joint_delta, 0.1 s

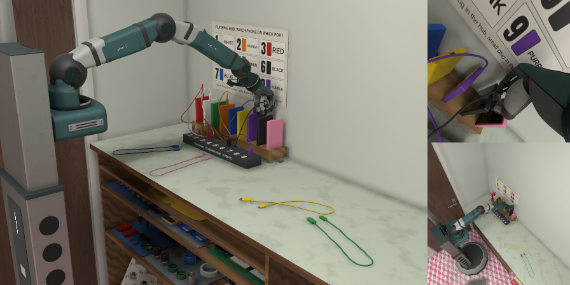R joints 6 64 60 15 -10, 817 -77 171, 6 -12 -99, 100 3 6, 2, tips 17 34 106, 18 57 108, 7 45 63. Torso joints 741. Base. Camera -550 -1573 732, 56 76 -32, 80 -60 -1

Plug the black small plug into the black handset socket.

R502512491501499499t503517491i504483489m500500500 B500500500
